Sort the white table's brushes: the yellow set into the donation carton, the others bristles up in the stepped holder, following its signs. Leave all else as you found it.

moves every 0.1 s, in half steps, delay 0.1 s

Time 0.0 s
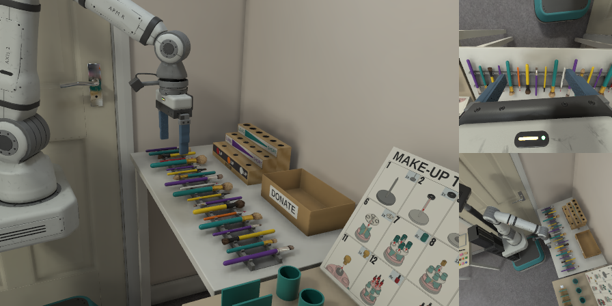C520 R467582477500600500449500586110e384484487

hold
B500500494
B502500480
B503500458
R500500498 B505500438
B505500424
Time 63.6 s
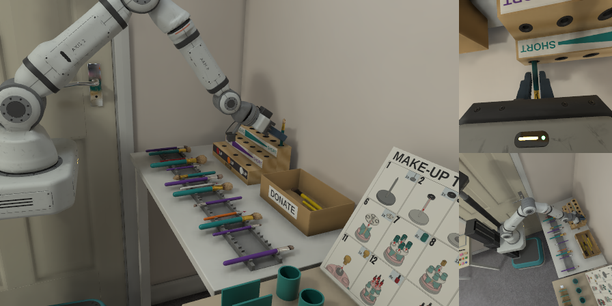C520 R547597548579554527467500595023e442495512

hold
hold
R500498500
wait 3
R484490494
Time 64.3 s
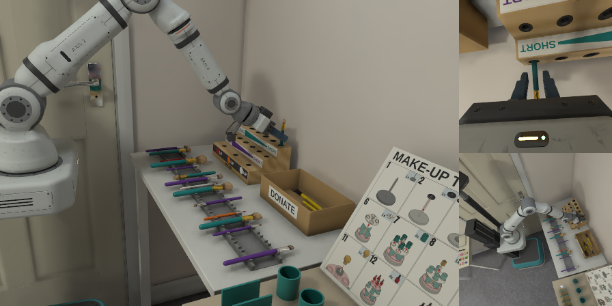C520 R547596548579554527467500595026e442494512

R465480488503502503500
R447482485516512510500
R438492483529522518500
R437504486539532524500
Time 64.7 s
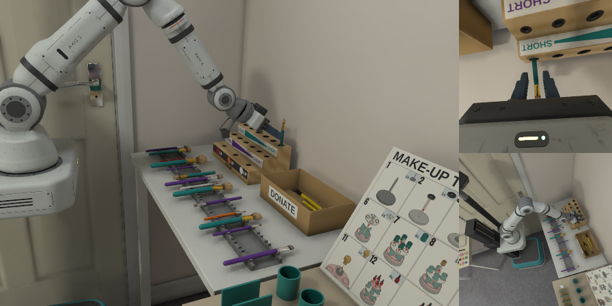C520 R539594545578556527473492596026e436488510

R440506487543536525500
R443508490545538524500
R447510491547540523500
R450512492547540523500
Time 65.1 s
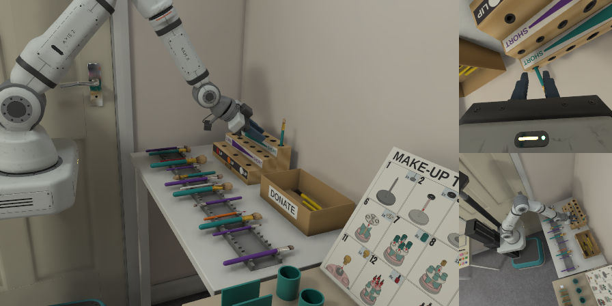C520 R527595543575561525501461592026e431484510

R450512492545540524500
R450512492545542524500
R452512492545542524500
R453514491543542525500
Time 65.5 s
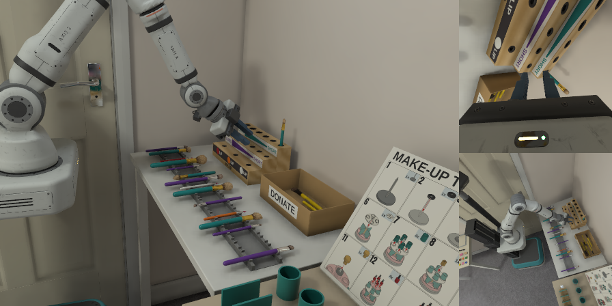C520 R516597541572565524534436569026e427481509

R454514493542544523500
R452514494542546523500
R454516493542546523500
R456516492542544523500
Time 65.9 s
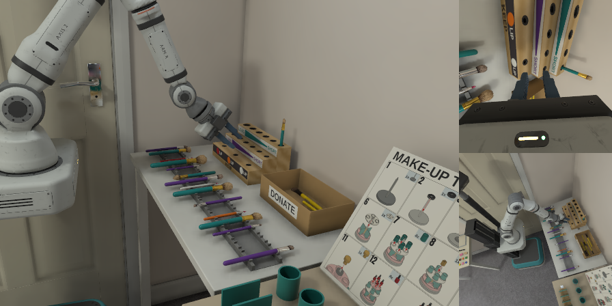C520 R506601540569569522562428533026e424479510

R456516492540546521500
R454516493540548521500
R454518493540548521500
R456518494538548522500
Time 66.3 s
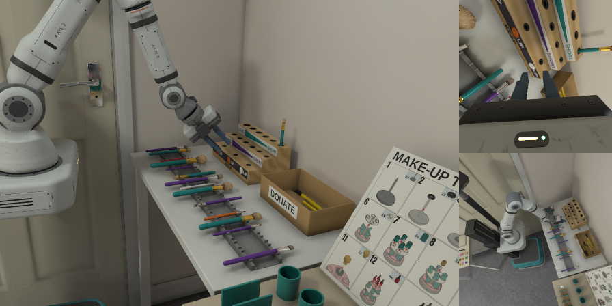C520 R497604539565573521576436489026e422478510

R456518494538548522500
R454520493537550520500
R456520492536550521500
R456522494536550521500
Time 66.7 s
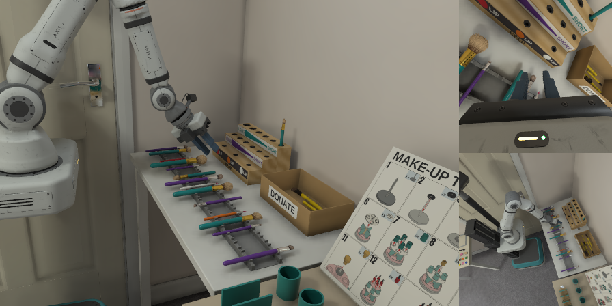C520 R488608537561577519572455448026e420477511

R458524494534550521500
R460526493531548520500
R465526494526542517500
R473528494519534513500
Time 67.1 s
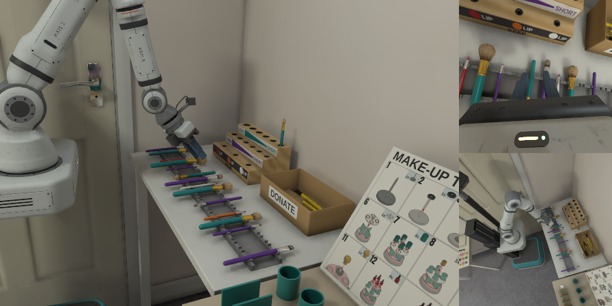C520 R480613536556581517553480418026e420478513

R484526494512524511500
R491518497
hold
R498500501500500500500
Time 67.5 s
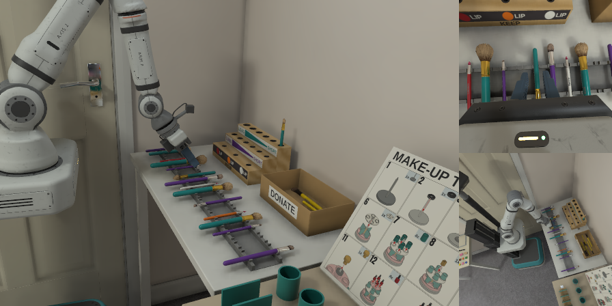C520 R476617535553583515542489410026e422479515

hold
R502502499
R505520496
R506540494
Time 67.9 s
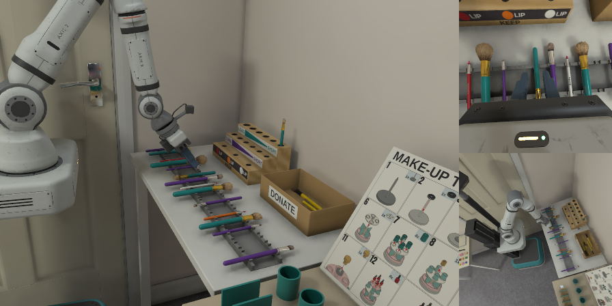C520 R477619535553583515542489410026e424480515

R506548494500502500500
R505542494
R501524496
R501510498
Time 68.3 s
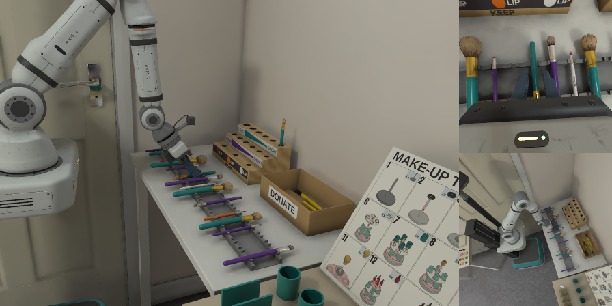C520 R478627534553583514541489409026e431487518

R500500500
R500498500500500500474
hold
hold
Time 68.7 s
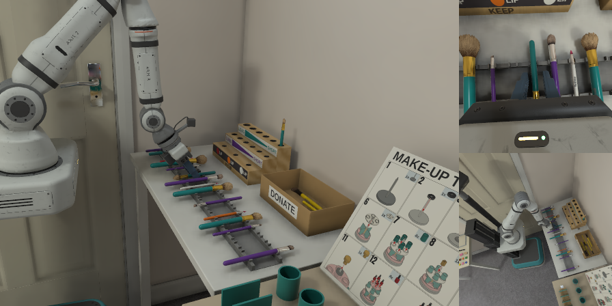C520 R478627534553583515541489409024e431487518

hold
hold
hold
hold
hold
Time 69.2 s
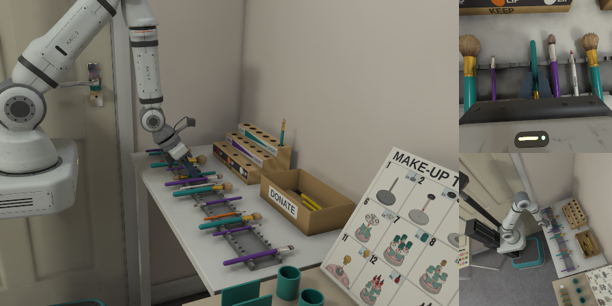C520 R478627534553583515541490410010e431487518

R500480500
R501456504498498501500
R507434508493486496500
R517428514484470490500
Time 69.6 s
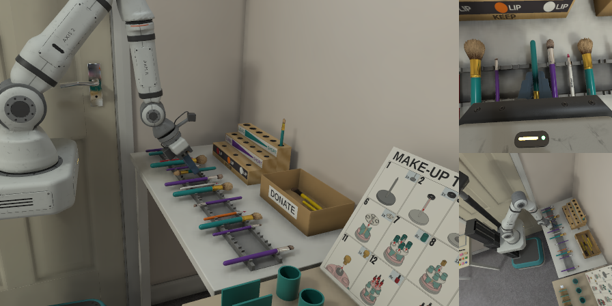C520 R478619535553583515544487411010e425481515

R528434517476456484500
R534444517471448482500
R538454516467446481500
R540458515466446479500
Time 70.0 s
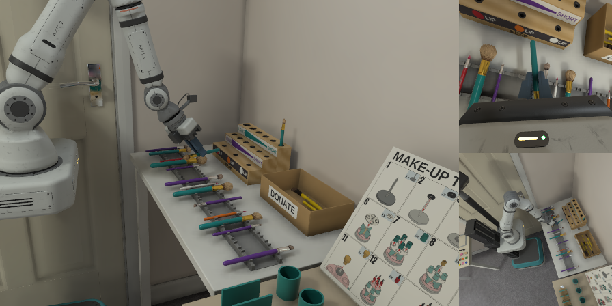C520 R485607538557580518568466436010e418476511

R540462515464446479500
R540464515464446479500
R540468515464448478500
R540472515464448478500
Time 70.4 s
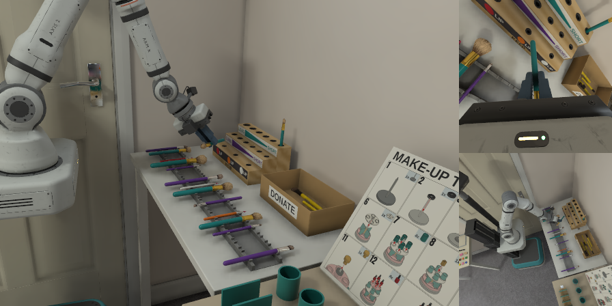C520 R493600541561576521579443476010e416474509

R540472515461448476500
R540474515461448476500
R543474516461450476500
R543476516460452477500
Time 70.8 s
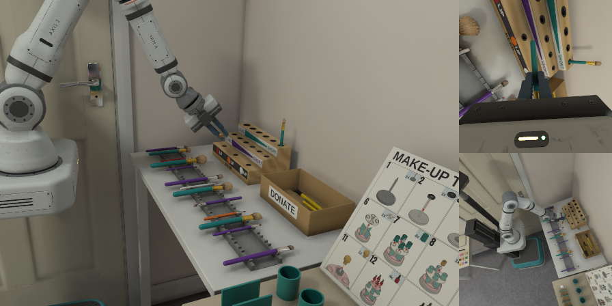C520 R502595544565572524569431521010e417475509

R544476516459452475500
R543476516459452475500
R544478516459452475500
R544480516457454475500
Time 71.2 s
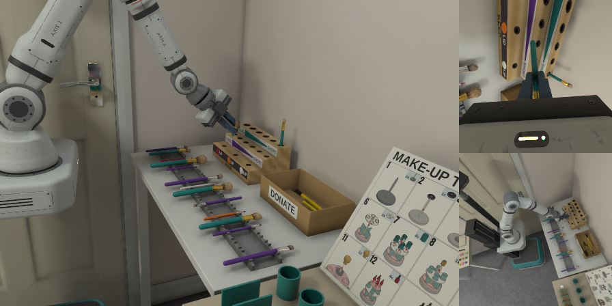C520 R511590547568568527542433561010e420476509

R547480517456454474500
R547480517456456474500
R549482518456456472500
R549484518456456472500
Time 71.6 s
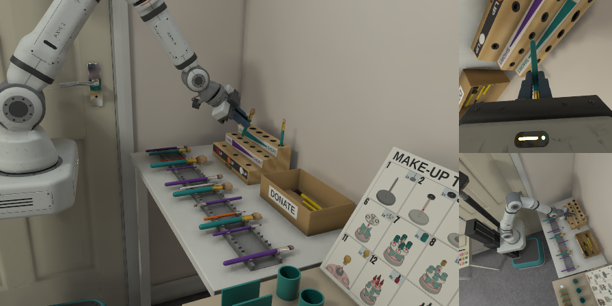C520 R521586551572563529507453588010e423478510

R554484519456458472500
R556484521456460472500
R559488522458464473500
R559492524463468474500
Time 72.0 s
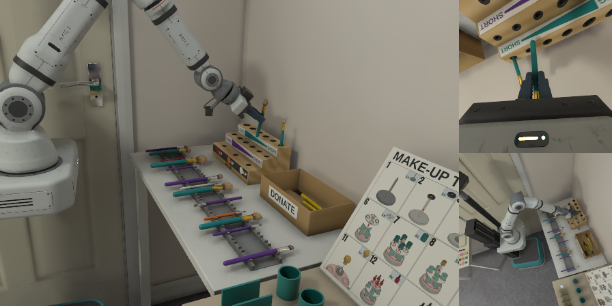C520 R532583555575558531474484595010e429483512

R554498521473476479500
R545502518485486486500
R526500509494494494500
hold
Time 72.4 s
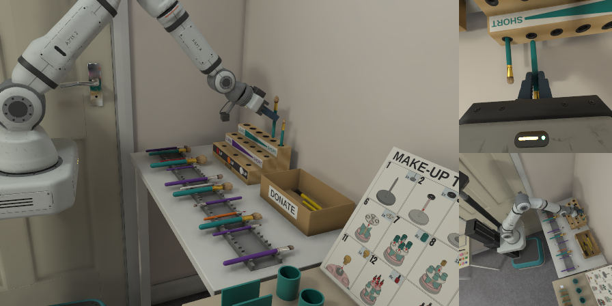C520 R542583559577555532461500592010e434487514

R498498501
hold
hold
R499508498
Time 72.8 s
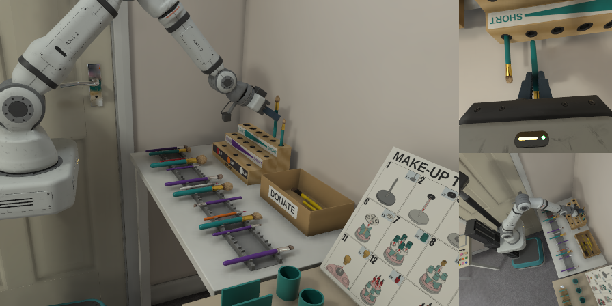C520 R542583559577555532461500592010e434487514

R499518498
R500524500
R500524500
R500530500
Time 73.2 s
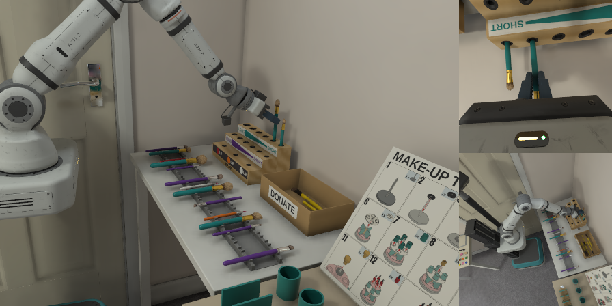C520 R541587559577555532461500592010e436489515

R501542502
R501542502
R500534500
R500522500
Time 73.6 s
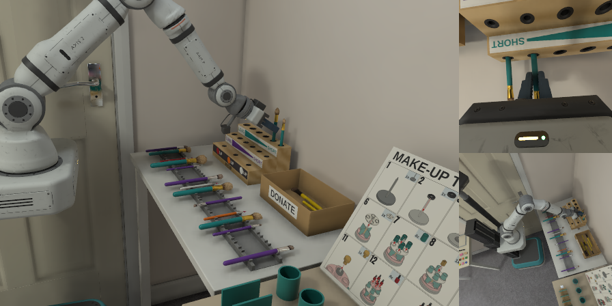C520 R541595559577555532461500592010e440493516

R500508500
hold
hold
R500504500500500500517
hold
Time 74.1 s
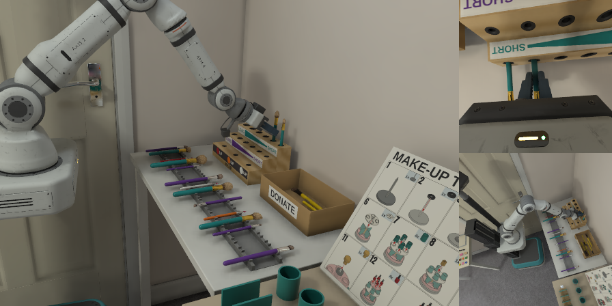C520 R541596559578554532461500592012e440494516

hold
hold
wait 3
R500498500
hold
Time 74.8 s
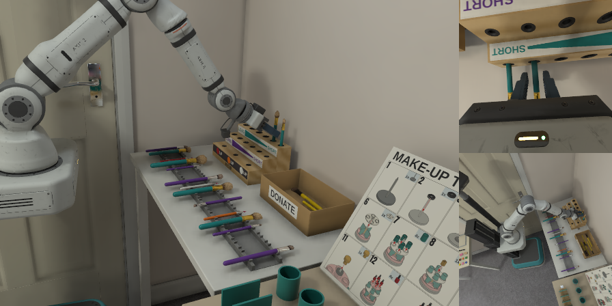C520 R542596559578554532461500592027e440494517

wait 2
R483490493
R463480488499500504500
R437482492498500513500
R417494502495498525500
